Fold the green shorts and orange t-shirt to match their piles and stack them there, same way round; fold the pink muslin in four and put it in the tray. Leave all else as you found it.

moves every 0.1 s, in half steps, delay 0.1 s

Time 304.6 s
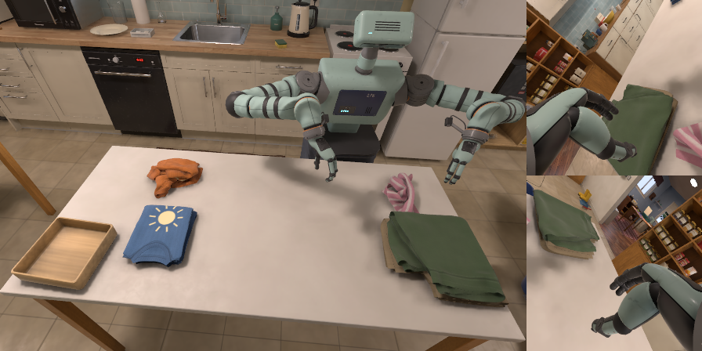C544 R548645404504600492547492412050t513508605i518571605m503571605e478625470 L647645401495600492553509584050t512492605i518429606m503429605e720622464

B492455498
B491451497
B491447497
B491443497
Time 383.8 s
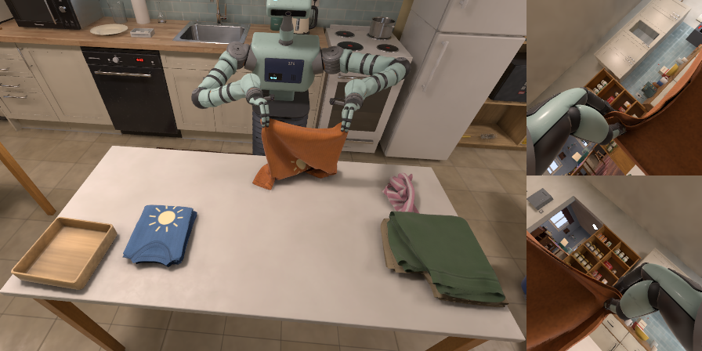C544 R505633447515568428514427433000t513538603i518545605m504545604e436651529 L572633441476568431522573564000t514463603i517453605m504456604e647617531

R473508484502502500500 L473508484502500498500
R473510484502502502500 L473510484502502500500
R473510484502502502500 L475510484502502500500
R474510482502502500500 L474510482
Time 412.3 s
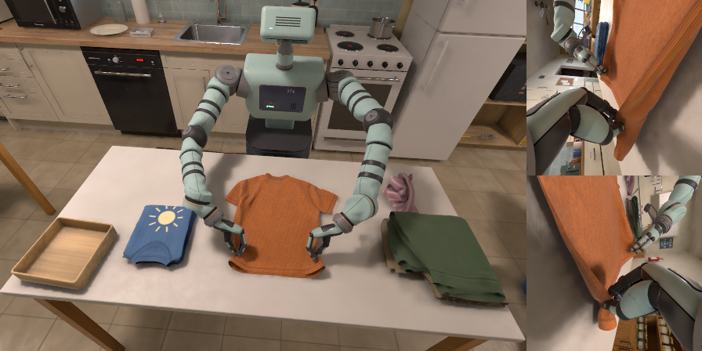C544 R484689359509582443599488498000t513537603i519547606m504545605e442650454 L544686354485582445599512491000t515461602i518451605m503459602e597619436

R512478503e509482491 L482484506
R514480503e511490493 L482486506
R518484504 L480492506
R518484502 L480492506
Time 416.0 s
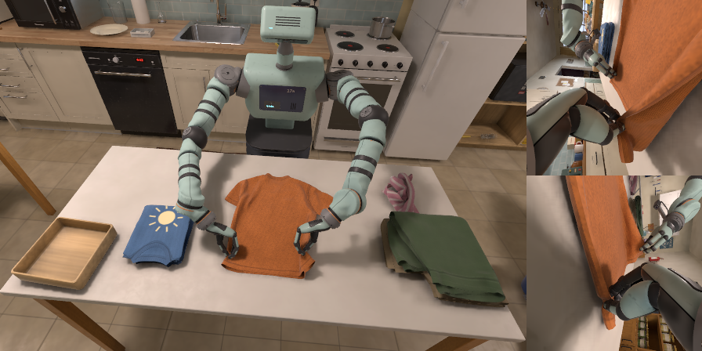C544 R478694359509582443599488498000t513537603i519547606m504546605e442651454 L535683355485582445599512491000t515461602i518451605m503459602e592617436

R494494505t500493502i499501500m499503500
R494494505t500486502i499507500m499509500
R493496507t500492501i500503500m500503500
R493496507t500492500i500507500m500506500
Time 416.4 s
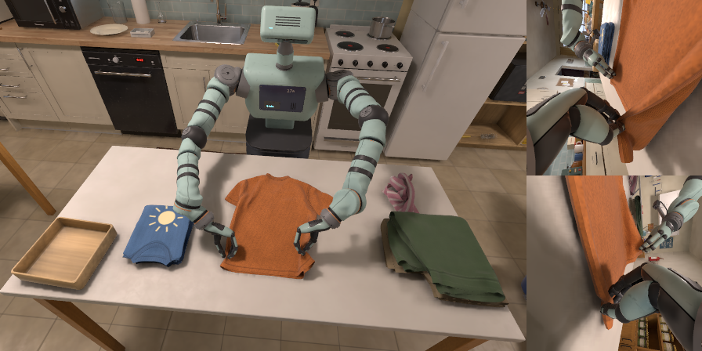C544 R476693359509582443599488498013t513527605i518552605m503552605e442651454 L535683355485582445599512491000t515461602i518451605m503459602e592617436

R494494505t500499500i500501500m500501500
R494494505t500495500i500506500m500506500
R494494505t500499500i500501500m500502500
R494494505t500493500i500507500m500507500
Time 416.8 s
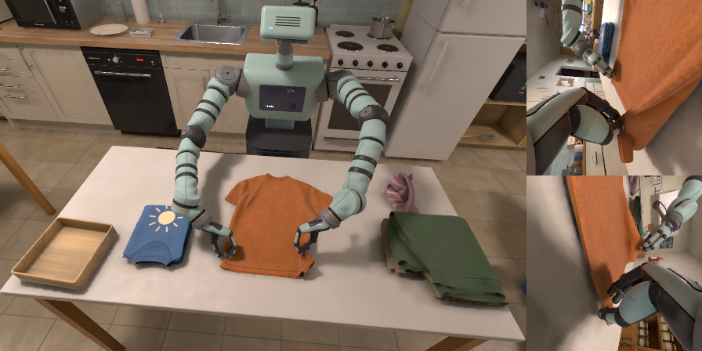C544 R475693359509582444599488498021t513523605i518556605m503556605e441651454 L535683355485582445599512491000t515461602i518451605m503459602e592617436

R494494505t500490500i500509500m500509500
Ri500509500
hold
hold
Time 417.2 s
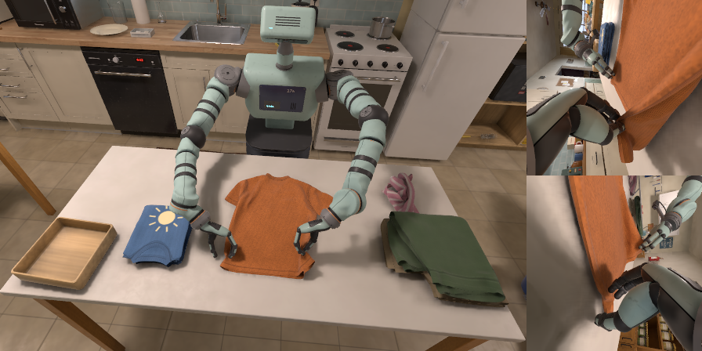C544 R474693359509582444599488498038t512514605i518565605m503565605e441651455 L535683355485582445599512491000t515461602i518451605m503459602e592617436

hold
R499480508
R497464510
R499450516
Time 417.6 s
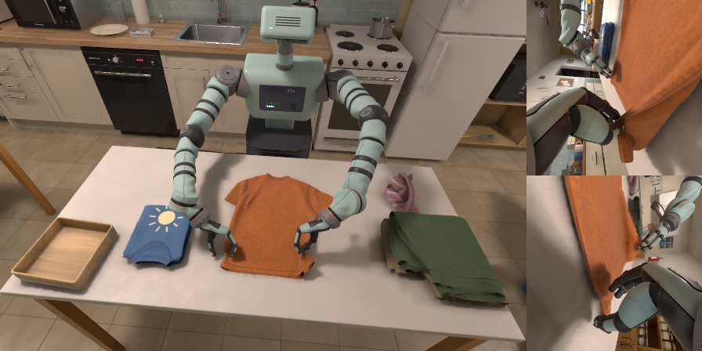C544 R473690360509582443599488498040t512513605i518566605m503565605e438650455 L535683355485582445599512491000t515461602i518451605m503459602e592617436

R502442520t500499500i500501500m500501500e470478507
R507450528504504498500e465478509
R515460535506508495500
R528466544508510495500
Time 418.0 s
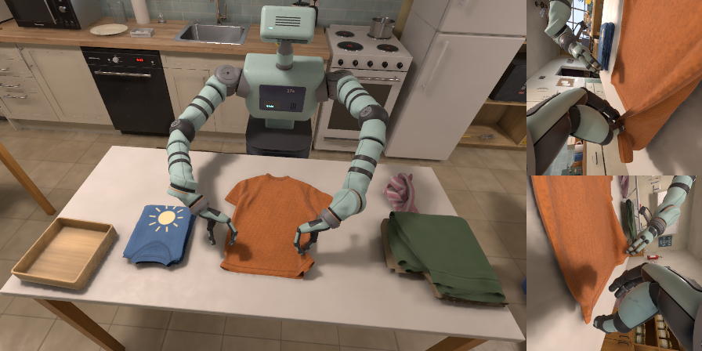C544 R475680365508583445599487494041t512512605i518566605m503566605e429646459 L535683355485582445599512491000t515461602i518451605m503459602e592617436

R541468552508512495500
R552472560508512495500
R560474563508510495500
R568476566508510495500
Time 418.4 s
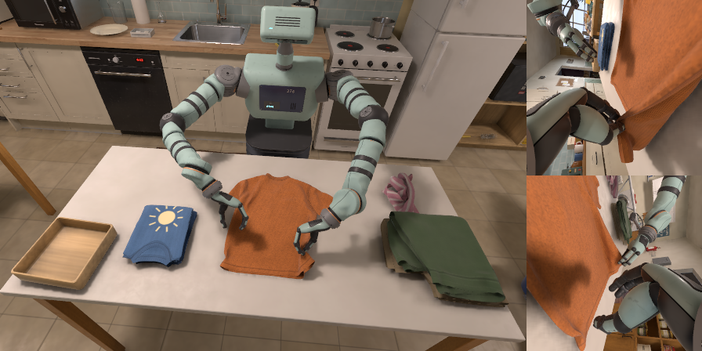C544 R485674377506586449598484485041t512512605i518566605m503566605e421642463 L535683355485582445599512491000t515461602i518451605m503459602e592617436

R572480566508510495500
R576484563507510493500
R578486561507510493500
R576488557508512495500
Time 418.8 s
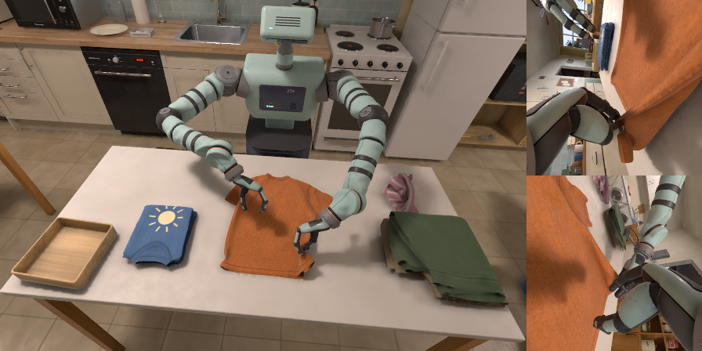C544 R501671391505588453595482476041t512512605i518566605m503566605e421638463 L535683355485582445599512491000t515461602i518451605m503459602e592617436

R573492552508512495500
R570494544508508497500
R568496540508506497500
R568500538506504499500
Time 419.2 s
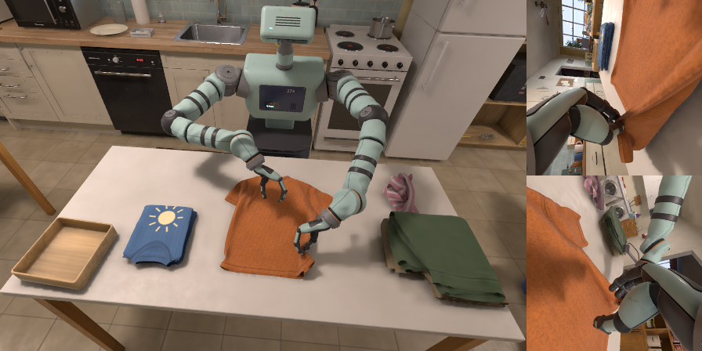C544 R517670401504590458593481468041t512512605i518566605m503566605e428639458 L535683355485582445599512491000t515461602i518451605m503459602e592617436

R568502536504504500500
R569502534504504500500
R571504534506504499500
R573506531506504499500
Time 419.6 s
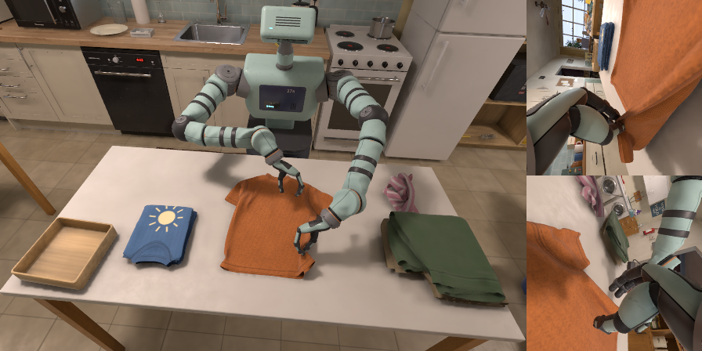C544 R532672408502592461592483464041t512512605i518566605m503566605e439641452 L535683355485582445599512491000t515461602i518451605m503459602e592617436

R573508529504504500500
R575512529504504500500
R575514527506504499500
R577514525504504500500
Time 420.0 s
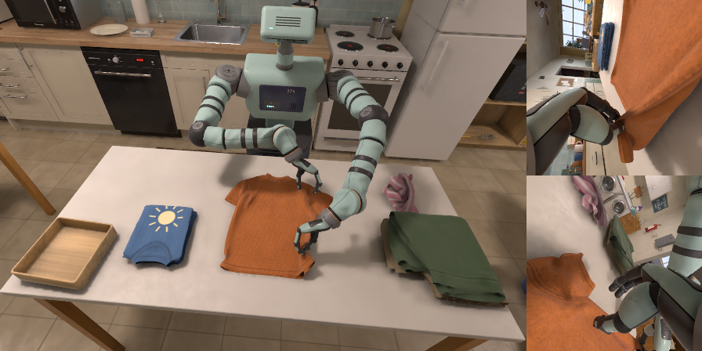C544 R549675414501594465590484460041t512512605i518566605m503566605e454643448 L535683355485582445599512491000t515461602i518451605m503459602e592617436

R576518523504504500500
R572518520504504500500
R566516516504502500500
R551514511502502500500
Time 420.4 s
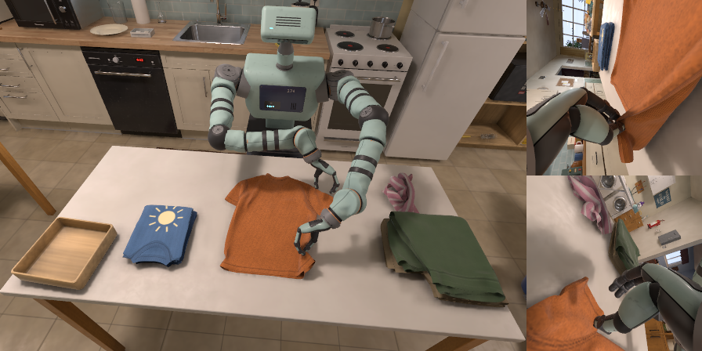C544 R565680418499595469589487457041t512512605i518566605m503566605e471645448 L536683355485582445599512491000t515461602i518451605m503459602e592617436

R533510509
R517504507500500498500
hold
hold
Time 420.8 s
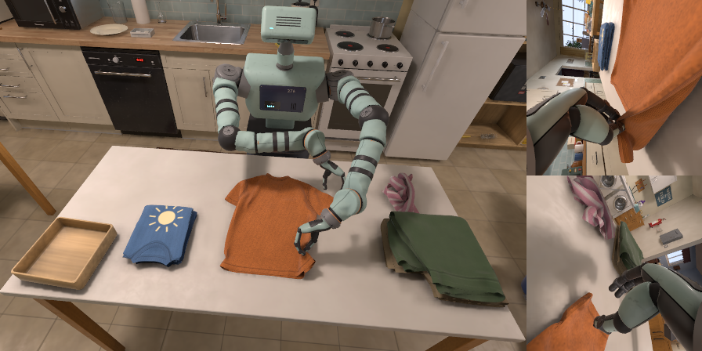C544 R570682419499595469589486457041t512512605i518566605m503566605e476646449 L536683355485582445599512491000t515461602i518451605m503459602e592617436

R496496500500500500500
hold
hold
hold
hold
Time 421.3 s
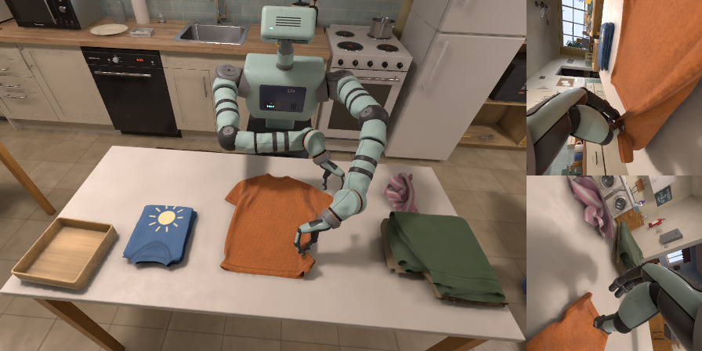C544 R570682419499595469589486457041t512512605i518566605m503566605e476646449 L536683355485582445599512491000t515461602i518451605m503459602e592617436

hold
R496498500
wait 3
R502500500504502502500
R506504495508504503500
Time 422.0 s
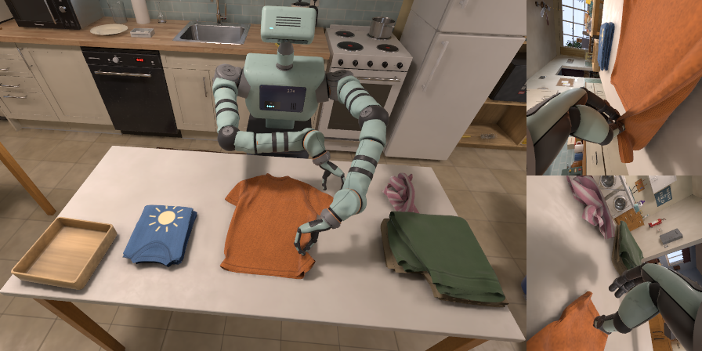C544 R570682419499595470589487456041t512512605i518566605m503566605e476646449 L536683355485582445599512491000t515461602i518451605m503459602e592617436

R509510489514504505500
R513514487518506504500
R511518487521508506500
R509520489523508506500
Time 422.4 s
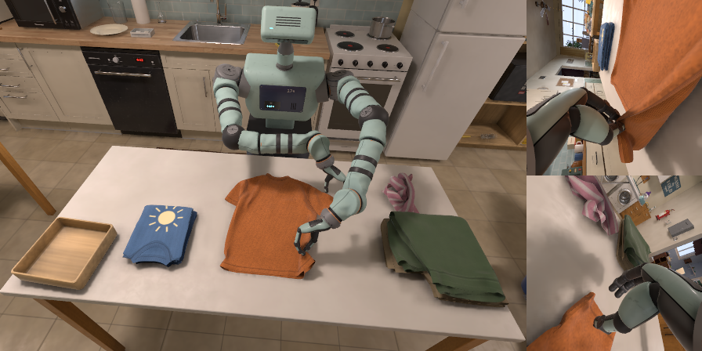C544 R572685416494598482587496452041t512512605i518566605m503566605e482645449 L536683355485582445599512491000t515461602i518451605m503459602e592617436

R505522493518506504500
R500524500510504503500
R498522502504502502500
R498520502
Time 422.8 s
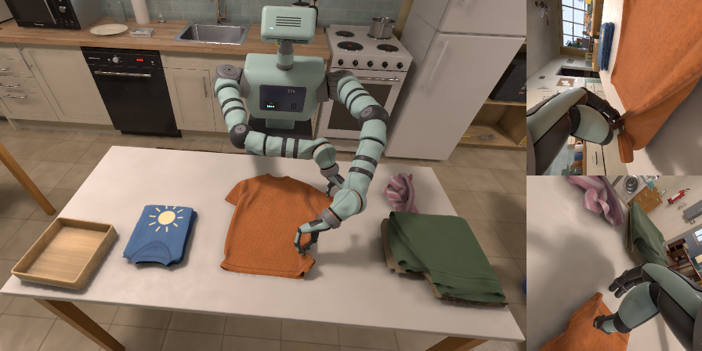C544 R573691415490599494585505448041t512512605i518566605m503566605e487646451 L536683355485582445599512491000t515461602i518451605m503459602e592617436

R498516502
R498512504
hold
hold
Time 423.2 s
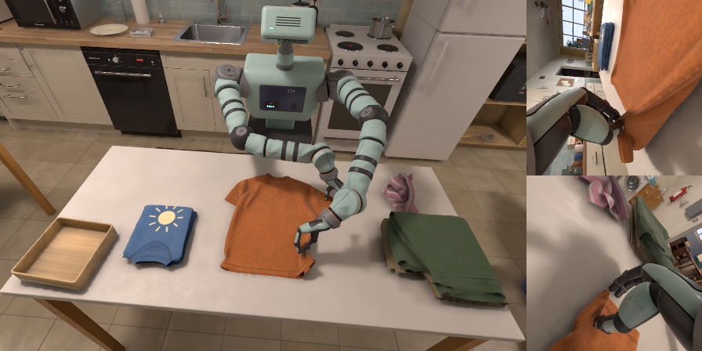C544 R573695415491599494585505448041t512512605i517566605m503566605e487648451 L536683355485582445599512491000t515461602i518451605m503459602e592617436

hold
R496500502t500502500i500498500m500498500
R494500505t501507499i500496500
R492500505t501518497i500489499m500494499
R492500505t502521495i500485497m500493498
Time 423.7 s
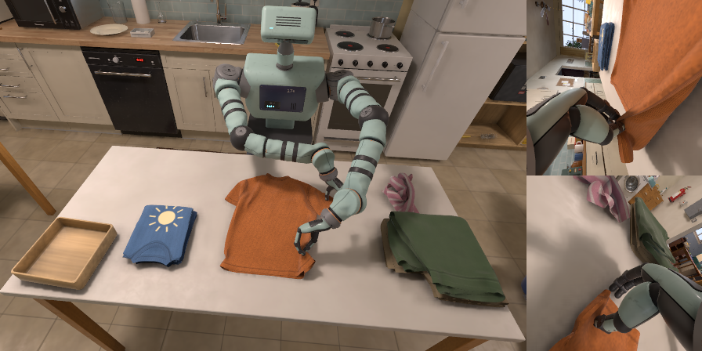C544 R573695415491599494585505448037t513516604i517566605m503564605e486648451 L536683355484582445599512491000t515461602i518451605m503459602e592617436

R492500505t502526491i500480495m501489497
R492498505t503525489i500480494m501488497
R495496507t502518492m500490498
R495496507t502513495i499488496m500493499
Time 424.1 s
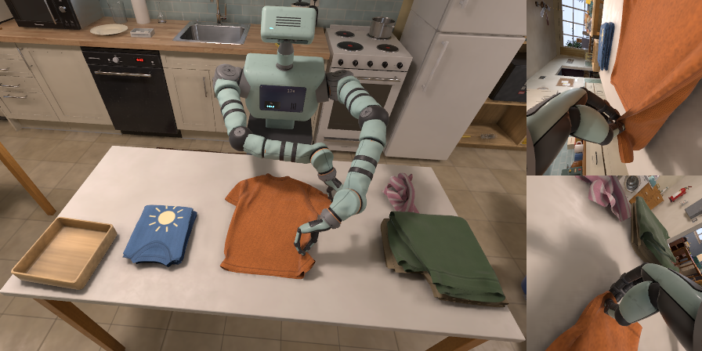C544 R572695416490599494585505448000t514539598i518550603m504552602e485649451 L536683355485582445599512491000t515461602i518451605m503459602e592617436

R494496505t501509497i499489496m500496500
R494496505t501503500i499492498m500498501
R494496505t500497502i499495499m500500501
R494498505t500496502i499496499m500500501
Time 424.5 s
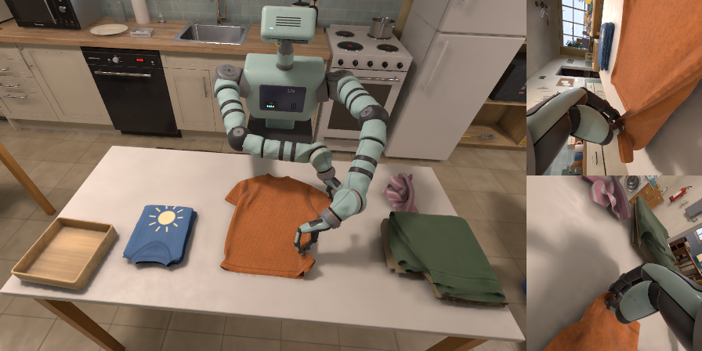C544 R571695416490599494585505448000t514540599i518550604m504549603e484649451 L536683355485582445599512491000t515461602i518451605m503459602e592617436

R495498507t501502500i499493498m500498500
R493496507t501504499i500493498
Ri500493498
R494496505t501506498m500498499
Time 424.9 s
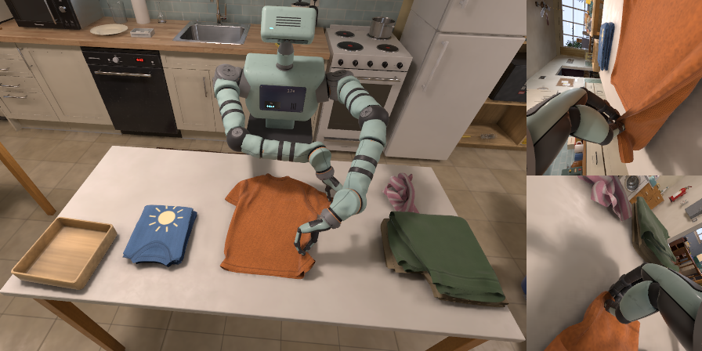C544 R570695417490599494585505448000t513538601i518548604m504548604e483649451 L536683355484582445599512491000t515461602i518451605m503459602e592617436

R494496505i499493498
R494496505
Rt501506498m500498500
Ri500492497
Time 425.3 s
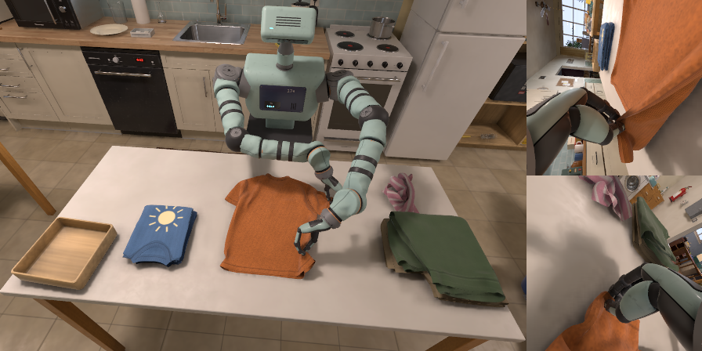C544 R569695418490599494585505448000t513538601i517548604m504547603e482649450 L536683355485582445599512491000t515461602i518451605m503459602e592617436

Rt502507498m500498500
Rm500497499
Ri499492497
Rt501508497
Ri499491497
R496496502
R496492504 L500496502
R496488504498498498500m500497499 L504496502
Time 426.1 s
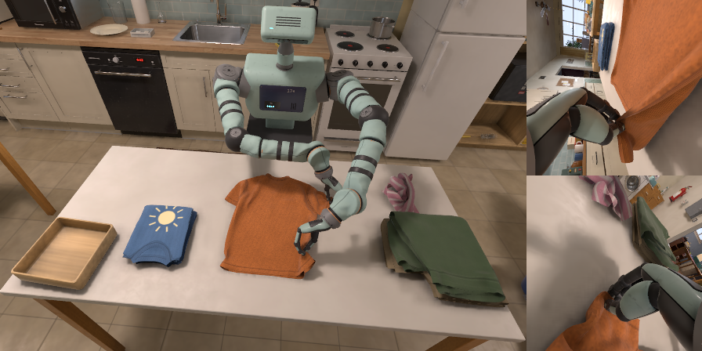C544 R569695418490599494585505448000t513538602i518548605m503546604e482649450 L536683355484582445599512491000t515461602i518451605m503459602e592617436

R496482504 L508498501
R495476507496496498500 L510500501
R495472507496494496500m501497499 L510500501
R495472507496494496500 L512500501
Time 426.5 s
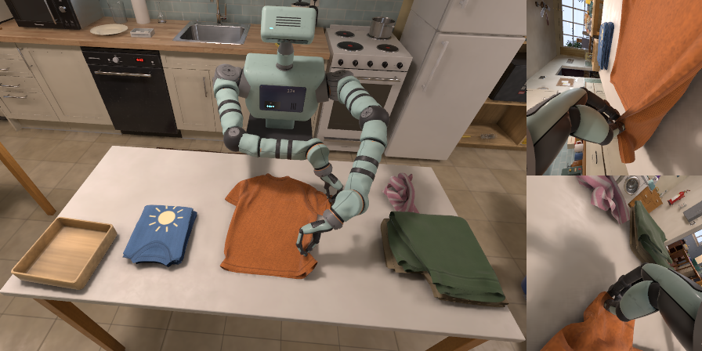C544 R569691418492599491587503450000t513538602i518547605m503546604e479648449 L538683355484582445599512491000t515461602i518451605m503459602e593618436

R495474509496494496500 L512500501
R495476507496496498500 L512500501
R496480504498496498500 L508498501
R496484504 L506498501
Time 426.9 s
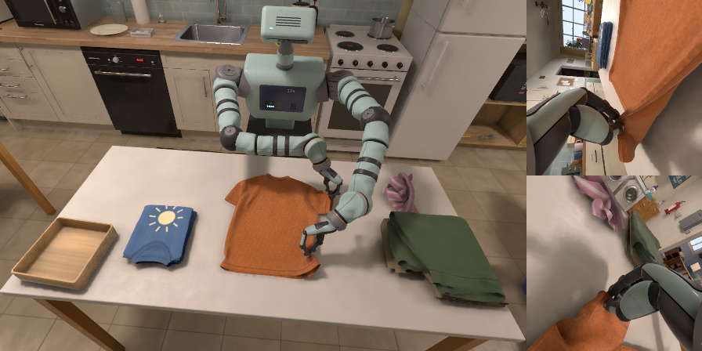C544 R568686419494599488589499453000t513538602i518547605m504546604e477646449 L540684354484582445599512491000t515461602i518451605m503459602e594618436

R496490504
hold
R498496502
hold
hold
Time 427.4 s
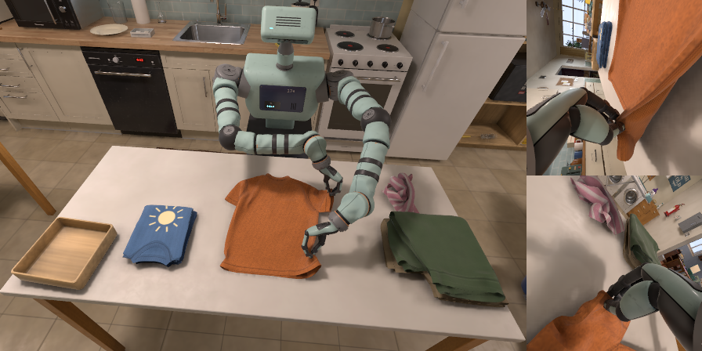C544 R568685419495599488589499454000t513538602i518547605m504546604e477646449 L541684354484582445599512491000t515461602i518451605m503459602e594619436

R496490502498498500500
R492482503498496500500e492488497
R488474505500494498500e486484495 L498494504
R484470505500494498500 L496494504
R480466506500492500500 L496494504
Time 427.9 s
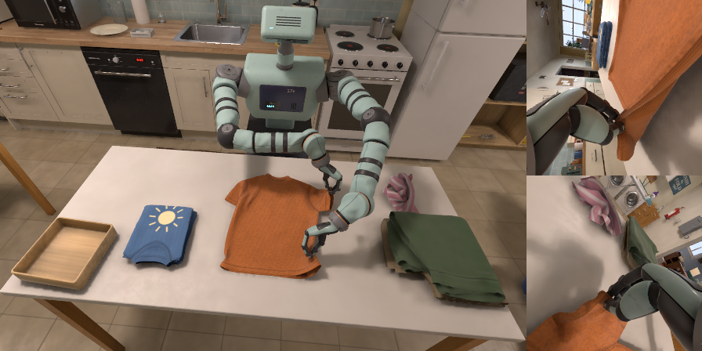C544 R566681420496599487590498457000t513538602i518547605m504546604e474643448 L541684354484582445599512491000t515461602i518451605m503459602e594618436

R478464506500490500500 L496494504
R476464504500490500500 L496494504
R474468504500490500500 L496494502
R472474505500492500500 L496494502
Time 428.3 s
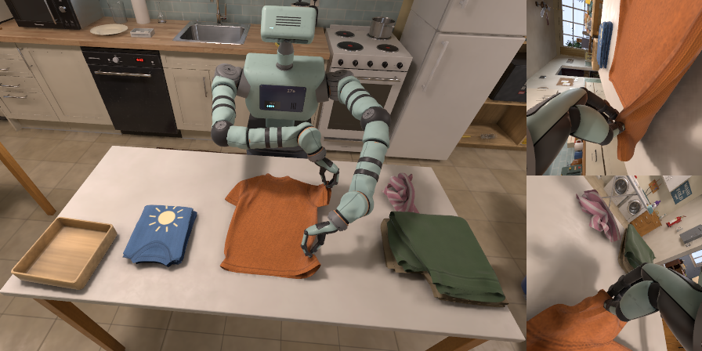C544 R561674420497599486593498464000t513538602i518547605m504546604e468639447 L540684354485582445599512491000t515461602i518451605m503459602e594618436

R470478505502492500500i499491497 L494496505
R470482505502490500500 L492496505
R470484505500492500500t501509496 L492496505
R468484505500492500500i499491496m500497498 L492496505
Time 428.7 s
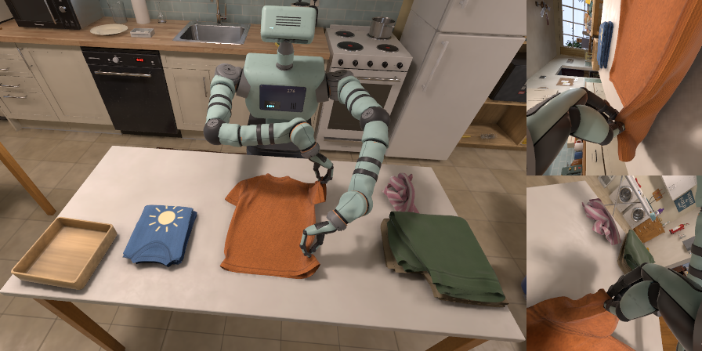C544 R555670421498599486595498470000t513537602i518547605m504546604e462638447 L539683354485582445599512491000t515461602i518451605m503459602e593618436

R464484503500492500500 L492496505
R462486503500492500500 L490496505
R462486503500492500500 L488496505
R460488504502492502500 L486496505
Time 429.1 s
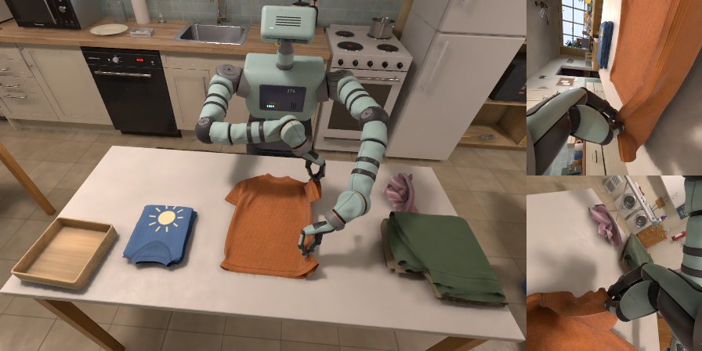C544 R548668421499599486597497476000t513538602i518547605m504546604e454637447 L538683354485582445599512491000t515461602i518451605m503459602e592618436

R460490506502492502500 L488496505
R462492503500492500500 L488496503
R464494503500494500500 L488496503
R470496503500496500500 L492496505
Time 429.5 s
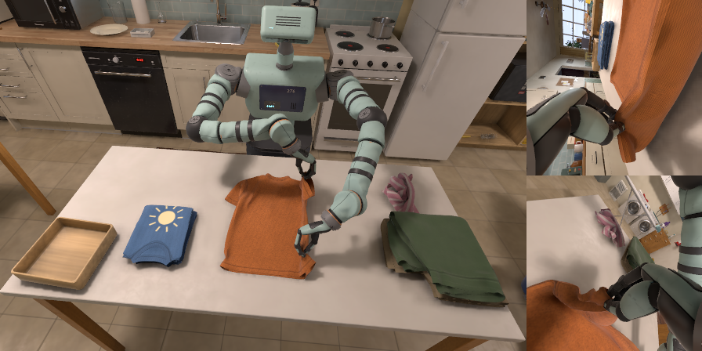C544 R539666421500599486598498482000t513538602i518547605m504546604e447637449 L535683354485582445599512491000t515461602i518451605m503459602e590618435

R480496504500496500500 L494494505
R490496503
hold
hold
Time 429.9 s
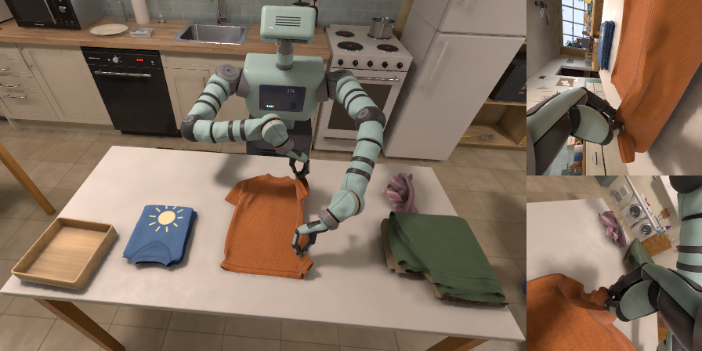C544 R536666421500599486599498484000t513538602i518547605m504546604e444637450 L534683354485582445599512491000t515461602i518451605m503459602e590618435

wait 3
R500498502
hold
hold
R500496502
hold
R496498502500498500500 L498498504
R490500503 L496498504500500498500
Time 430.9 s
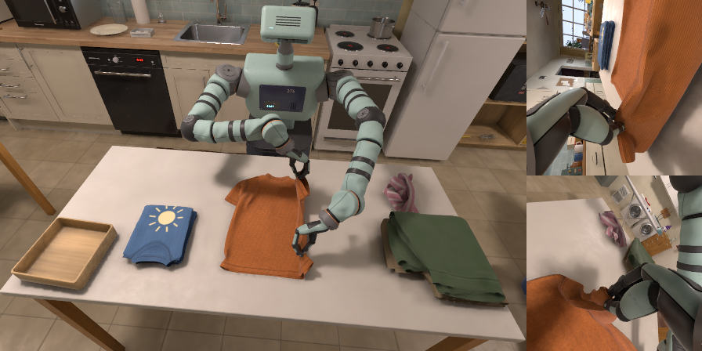C544 R536666421500599486599498484000t513538602i518547605m504546604e444638450 L534683354485582445599512491000t515461602i518451605m503459602e590618435

R482502504500496500500 L494498503
R476504504500494498500 L492498503500498498500
R472506503500494498500 L490500503500496496500
R468508503500494498500 L488500503
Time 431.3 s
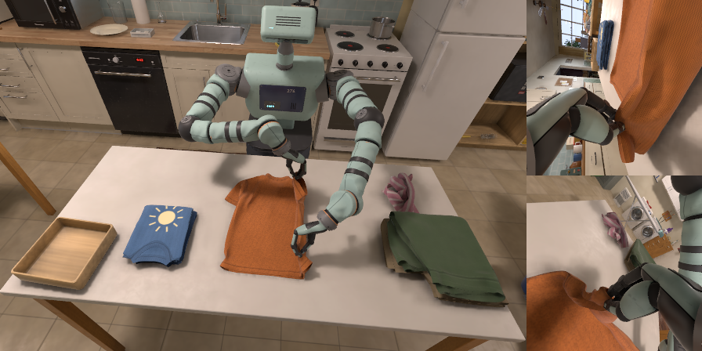C544 R532667421501599486599497488000t513538602i518547605m504546604e440639452 L533684354486582445599511492000t515461602i518451605m503459602e588618435

R466510505500492498500 L488500503500498496500
R468512505500492498500 L490502503500498496500
R470514503500492498500 L490502505500496496500
R472516503500492498500 L490502505500496496500
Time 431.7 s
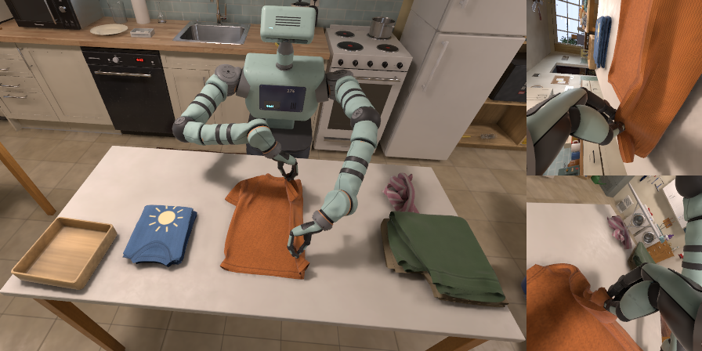C544 R525670422504599486600495493000t513538602i518547605m504546604e434643456 L530685354490583445599508493000t515461602i518451605m503459602e585618435

R474514502500492498500 L490502503500498496500
R474514502500494496500 L490504503500498496500
R476518502500494496500 L490504503
R478520504500494498500 L492504503500498498500
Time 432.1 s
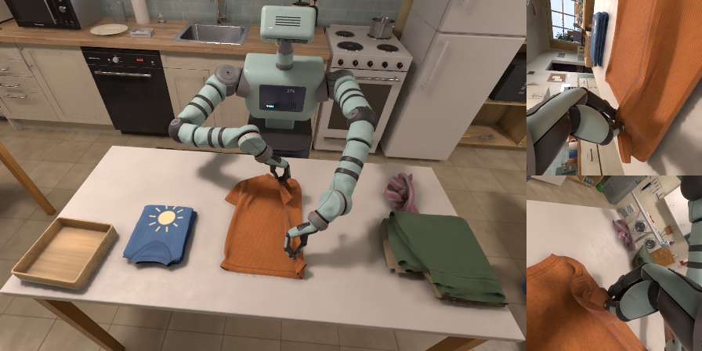C544 R519674422507599486600492499000t513538602i518547605m504546604e429647459 L528686354493583444600505495000t515461601i518451605m503459602e582618435

R478520502500494498500 L494504505500498496500
R480522502502494496500 L492506505500498496500
R480524504502494496500 L490506505500498498500
R482524504500494496500 L492506503500498498500
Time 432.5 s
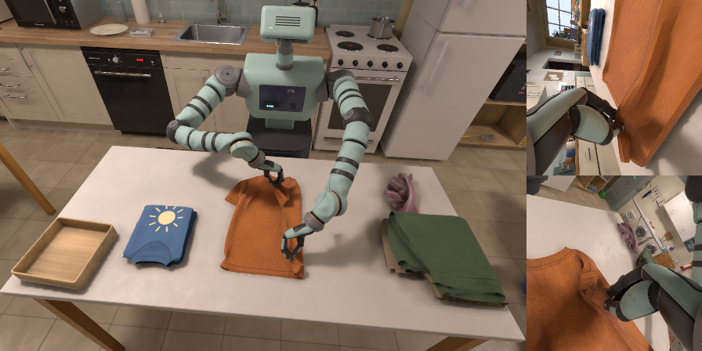C544 R514680422511599487599490503000t513538602i518547605m504546604e426651463 L526688354496583444600503497000t515461601i518451605m503459602e579619435

R482526502500494496500 L492508503500498496500
R482528502500494496500 L492508505
R486528503500496496500 L494508505500498498500
R488526503500496496500 L496508504500498498500
